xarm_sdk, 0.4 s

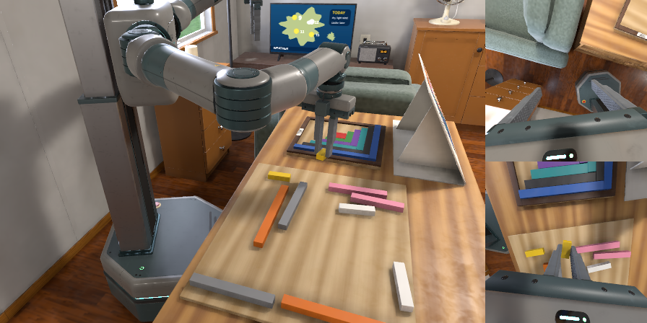R 549 -353 109, 0 0 -100, 77 -64 0, 21. L 433 360 293, 0 0 -100, 0 -100 0, 128. Base. Camera 275 -1203 595, 5 86 -51, 100 -7 -3
right.set_servo_cartesian([548.9, -353.1, 108.6, -179.9, 0.0, 50.0])
right.set_gripper_position(140)
left.set_servo_cartesian([433.3, 359.8, 293.2, -179.9, 0.1, 0.1])
left.set_gripper_position(850)
base.move(0.0, 0.0, 0.0)

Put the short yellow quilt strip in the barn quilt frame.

right.set_servo_cartesian([588.8, -274.5, 115.6, -180.0, 0.0, 30.5])
right.set_gripper_position(120)
left.set_servo_cartesian([433.1, 359.7, 293.2, -179.9, 0.1, 0.0])
base.move(0.1, 0.0, 0.0)
